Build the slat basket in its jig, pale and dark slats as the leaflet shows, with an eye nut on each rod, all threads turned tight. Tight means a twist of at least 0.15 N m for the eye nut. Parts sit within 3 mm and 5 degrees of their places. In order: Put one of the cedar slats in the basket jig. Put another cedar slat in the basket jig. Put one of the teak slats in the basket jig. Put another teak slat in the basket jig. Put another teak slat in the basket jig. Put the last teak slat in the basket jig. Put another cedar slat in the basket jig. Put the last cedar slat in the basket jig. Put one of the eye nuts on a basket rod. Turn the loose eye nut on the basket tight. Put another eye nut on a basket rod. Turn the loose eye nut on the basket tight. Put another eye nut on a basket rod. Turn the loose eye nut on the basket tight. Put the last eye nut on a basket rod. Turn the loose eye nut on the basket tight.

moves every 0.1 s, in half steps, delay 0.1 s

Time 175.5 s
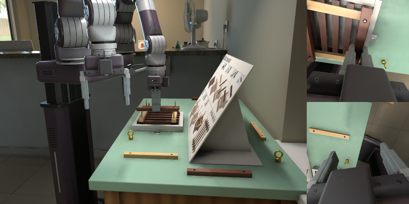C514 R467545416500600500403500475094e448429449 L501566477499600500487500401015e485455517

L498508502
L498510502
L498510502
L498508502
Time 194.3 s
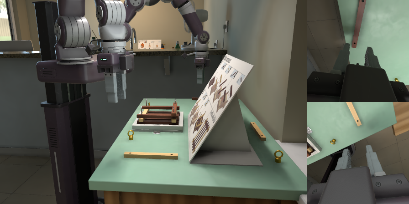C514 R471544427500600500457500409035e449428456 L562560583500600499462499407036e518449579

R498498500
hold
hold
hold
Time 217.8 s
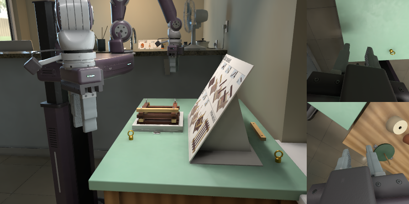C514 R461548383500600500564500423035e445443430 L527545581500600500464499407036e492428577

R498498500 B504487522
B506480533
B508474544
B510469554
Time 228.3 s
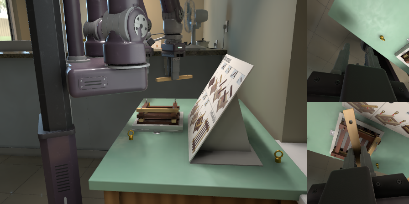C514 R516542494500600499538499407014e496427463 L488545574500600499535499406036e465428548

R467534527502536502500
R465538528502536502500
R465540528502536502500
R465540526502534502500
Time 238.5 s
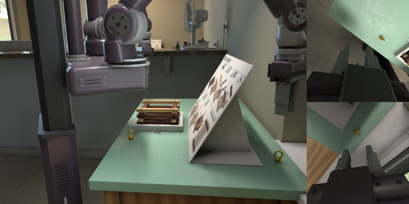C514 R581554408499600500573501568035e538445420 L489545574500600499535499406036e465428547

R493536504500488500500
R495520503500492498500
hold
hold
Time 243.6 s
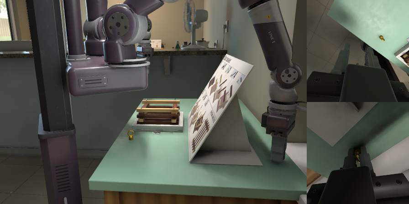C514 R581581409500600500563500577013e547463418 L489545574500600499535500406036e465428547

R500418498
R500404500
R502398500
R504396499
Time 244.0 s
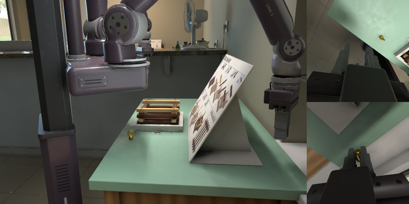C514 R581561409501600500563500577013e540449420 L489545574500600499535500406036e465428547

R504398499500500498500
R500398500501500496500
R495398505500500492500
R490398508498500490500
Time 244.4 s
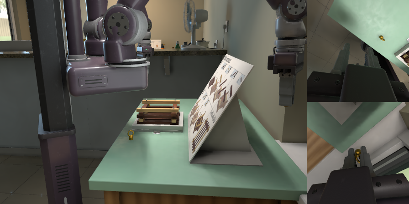C514 R582539409505600499563497577013e529435423 L489545574500600499535500406036e465428547

R481400514498500490500
R472404522500498490500
R462414535500496492500
R452426545499494494500
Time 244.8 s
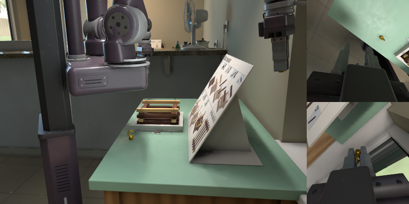C514 R576519414514599498562493578013e513423428 L489545574500600499535500406036e465428547

R441446558498484498500
R433464569498476500500
R432480574498472502500
R432492576497472503500
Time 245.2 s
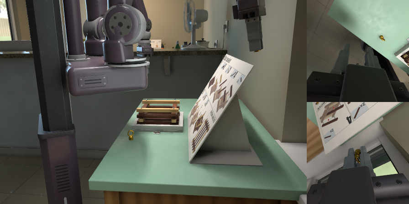C514 R565511426516599497551494586013e500418434 L488545574500600499535500406036e465428547

R435500577497472503500
R436506581498470502500
R440514582498470502500
R446524583499470504500
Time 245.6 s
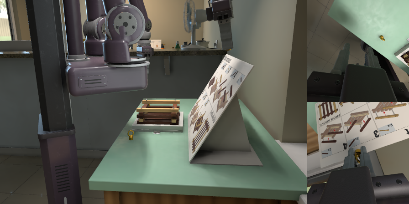C514 R551511444516599497531498595013e487415437 L488545574500600499535500406036e465428547

R452534584499468506500
R455538585499466506500
R455540585499466506500
R457540585499468506500
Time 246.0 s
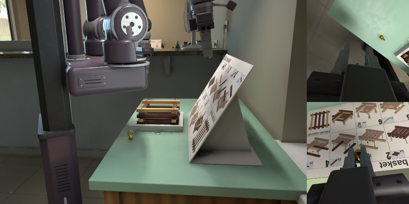C514 R541519462513599497507502600013e487416440 L488545574500600499535500406036e465428547

R457542585499468506500
R455542585502468508500
R454544583502466508500
R456546581502466508500
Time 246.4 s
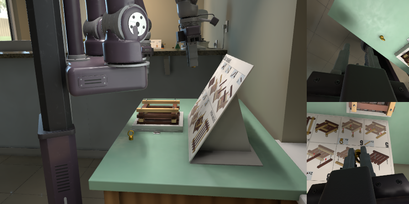C514 R532528481509600498483504598013e493419448 L488545574500600499535500406036e465428547

R457550579500466508500
R459556574502466508500
R462562563502470510500
R467566548502476510500
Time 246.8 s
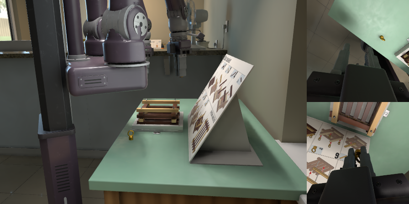C514 R523542499503600498456503590013e500427467 L488545574500600499535500406036e465428547

R474562532504486507500
R481556518
R490546508
R492534502
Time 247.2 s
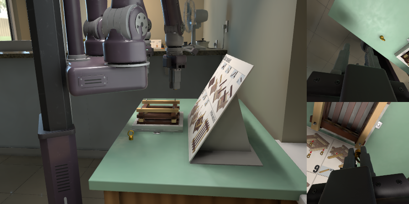C514 R519554504500600499451501587013e503435477 L488545574500600499535499406036e465428547

R496516499
hold
R500500498
hold
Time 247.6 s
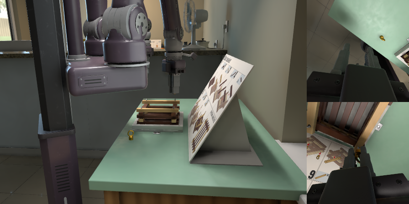C514 R519557504500600500451500587013e504437478 L488545574500600499535499406036e465428547

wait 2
R500500498
R502504500
R504506499
R504506499
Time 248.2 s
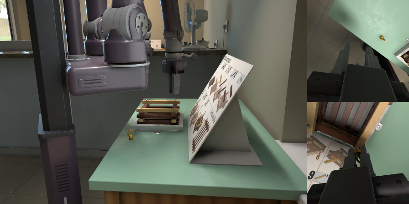C514 R519558505500600499451500587013e504438479 L488545574500600499535499406036e465428547

R502506500
R502506500
R504506499
R504506501
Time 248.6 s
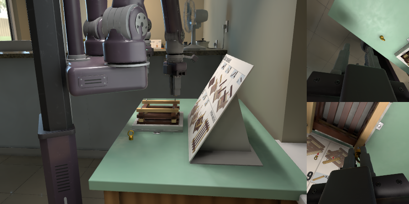C514 R520559505500600499451500587013e505439480 L488545574500600499535499406036e465428547

R502506500
R497506497
R495506495
R495506495
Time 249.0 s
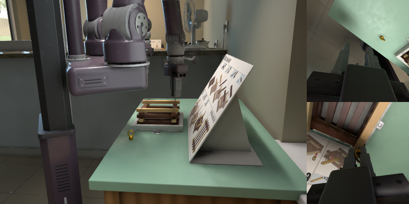C514 R520561505500600500451500587013e506440481 L488545574500600499535499406036e465428547

R495506497
R498506498
R500506498
R500506498
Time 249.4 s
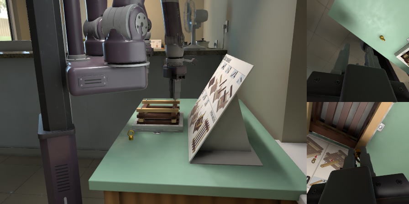C514 R520563505500600499451500587013e506441482 L488545574500600499535499406036e465428547

R498506498
R498506498
R500498498
hold
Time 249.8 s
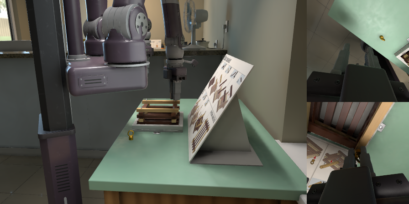C514 R520563505500600500451500587013e506442482 L488545574500600499535499406036e465428548

hold
hold
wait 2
R498498498500544500500
R498498498500588500500
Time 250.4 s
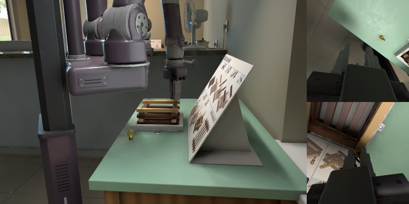C514 R520563505500600499455500589013e506442482 L488545574500600499535499406036e465428547

R498498498500600500500
R499498496500600502500
R499498496502602502500
R497498497500604500500
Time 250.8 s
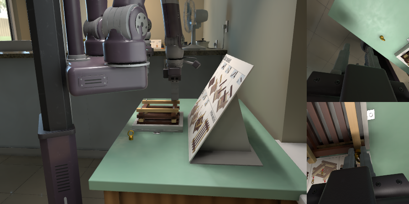C514 R520563505500600499520501598013e506442482 L488545574500600499535499406036e465428547

R498498498500602500500
R497498497500602500500
R497498497500604502500
R497500497500602502500
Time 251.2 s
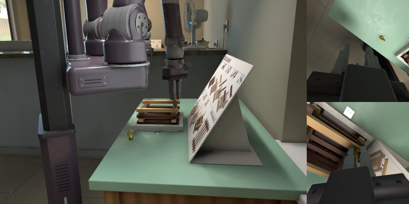C514 R520563505500600500589500546013e506442482 L489545574500600499535499406036e465428547

R497500497500602502500
R497498495500602500500
R497498495500602502500
R497498497500602502500
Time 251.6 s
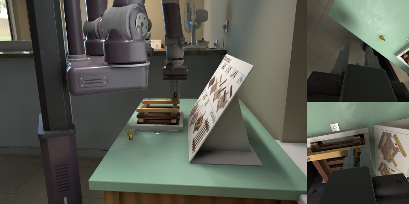C514 R520563505500600500598500479013e506442482 L489545574500600499535499406036e465428547

R497498497500602502500
R497498497500602502500
R497500497500602502500
R495498497500604502500
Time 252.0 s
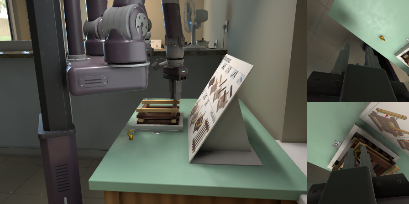C514 R520563505500600500545500411013e507442482 L489545574500600499535499406036e465428547

R495498497500602500500
R495498497500602500500
R496500499502602502500
R496500499502602502500
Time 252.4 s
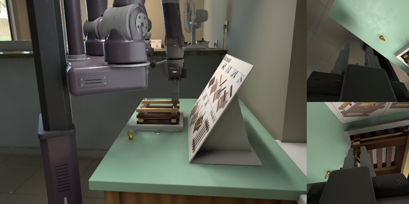C514 R520563505500600499478499403013e506442482 L489545574500600499535499406036e465428547

R496500499500602502500
R496498499500602502500
R496498499500604500500
R498498498500602500500
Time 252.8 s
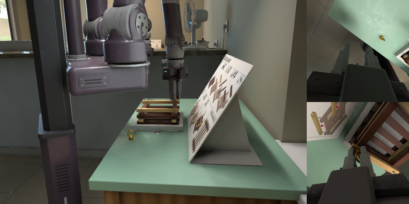C514 R520563505500600500410500456013e506442482 L489545574500600499535499406036e465428547

R498498498500602502500
R498498498502596502500
R498498498502558500500
R498498498500518500500
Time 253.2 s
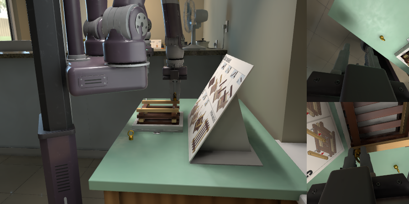C514 R520564505500600500404500526013e506442482 L489545574500600499535499406036e465428547

hold
hold
R498498498500500500515
hold
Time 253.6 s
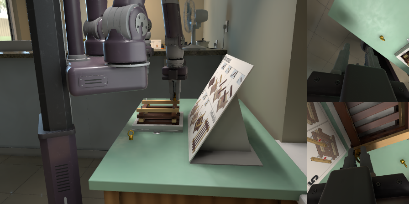C514 R520564505500600500404500530025e506442482 L489545574500600499535499406036e465428547

hold
R500500498
R500500498500476500500
R500500498500432500500
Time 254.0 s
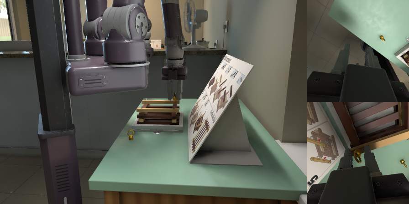C514 R520564505500600500402500522028e506442483 L488545574500600499535499406036e465428547

R499498496500402500500
R499498496500392500500
R500498498500392500500
R500498498500392500500
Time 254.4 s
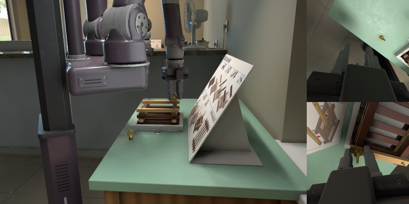C514 R520564505500600499416499446028e507442482 L488545574500600499535499406036e465428547

R500498498502392500500
R498500498502394500500
R497500497500392498500
R500498498500392498500
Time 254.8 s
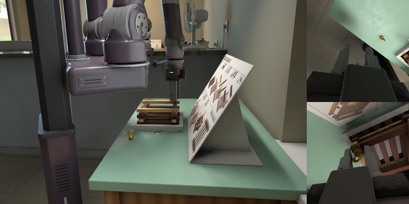C514 R519564505500600500483500401028e506442482 L488545574500600499535499406036e465428547

R500498498500392500500
R500498498500392500500
R500498498500392498500
R500498498500392498500
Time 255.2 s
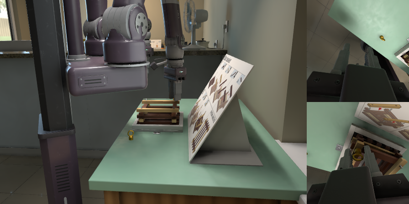C514 R520564505500600500562500422028e506442482 L488545574500600499535499406036e465428547

R499500496500392500500
R499500496500394500500
R500498498500392498500
R500498498500392498500
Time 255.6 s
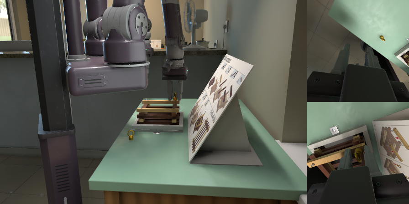C514 R520564505500600500600500493028e506442482 L488545574500600499535499406036e465428547

R498498498500392498500
R498498498500394500500
R500498498500392500500
R500500498500392498500
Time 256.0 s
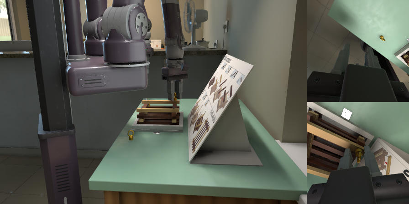C514 R520564505499600500572500570028e506442482 L488545574500600499535499406036e465428547

R500500498500392498500
R500498498500392500500
R500498498500394500500
R499498496500394498500
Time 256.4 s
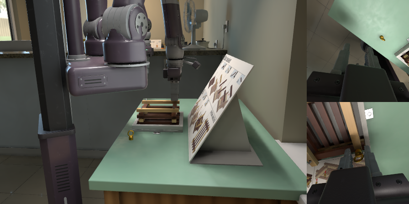C514 R520564505499600500507500600028e506442482 L488545574500600499535499406036e465428547

R499498496500392498500
R500498498500392500500
R498498498500418500500
R500500498502462500500
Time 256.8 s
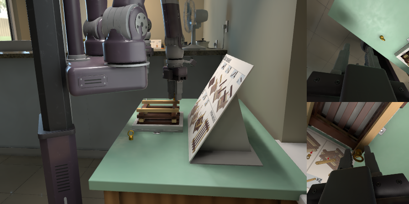C514 R520563505500600499429501571028e506442482 L488545574500600499535499406036e465428547

R500500498
R500498498500500500500
hold
hold
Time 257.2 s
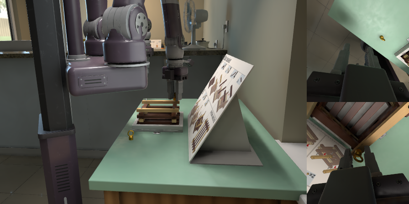C514 R520564505500600500426500567028e506442482 L488545574500600499535499406036e465428547

R497500497500500500472
hold
R500498498
hold
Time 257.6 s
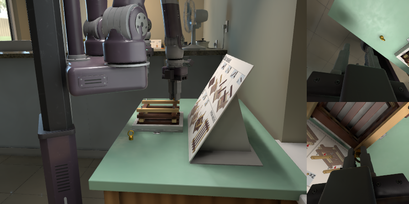C514 R520564505500600499426500567014e506442482 L488545574500600499535499406036e465428547

R500498498500526500500
R500498498500570500500
R500498498502598500500
R500498498502606500500
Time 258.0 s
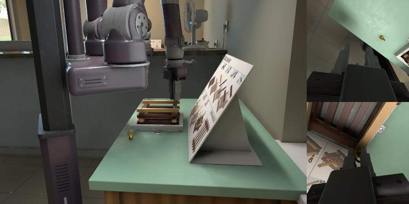C514 R520564505500600500463500593014e506442482 L488545574500600499535499406036e465428547

R500498498500608502500
R498498498500608502500
R497498497500608500500
R497498497500608500500
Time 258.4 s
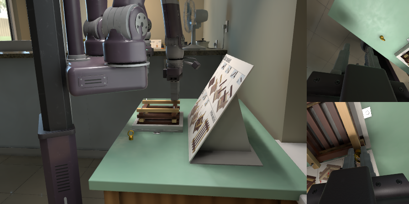C514 R520564505500600499544501590014e506442482 L488545574500600499535499406036e465428547

R499498496502608500500
R499498496500608500500
R499500496500608500500
R497500497500606500500
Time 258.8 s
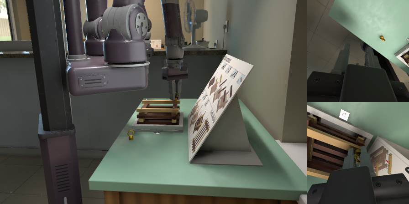C514 R520564505500600500596500527014e506442482 L488545575500600499535499406036e465428547

R497498495500608500500
R497498495502608502500
R497500495502608502500
R497500495500608500500
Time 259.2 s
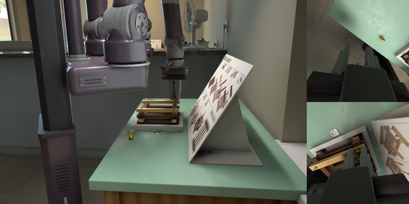C514 R520563505500600500590500456014e506442482 L489545574500600499535499406036e465428547

R495500495500608502500
R495500495500606502500
R495500497500608502500
R495500497500608502500
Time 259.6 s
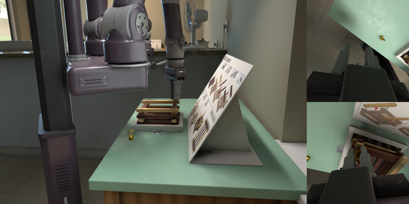C514 R520564505500600500528500404014e506442482 L489545574500600499535499406036e465428547

R495500497500608502500
R495500497500606500500
R494498499500608500500
R496498499502608502500
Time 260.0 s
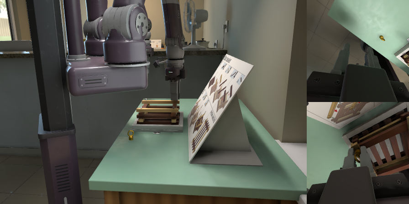C514 R520564505500600499448499415014e506442482 L489545574500600499535499406036e465428547

R496500499502608502500
R496500499502608502500
R496498499500606500500
R496498499500608500500
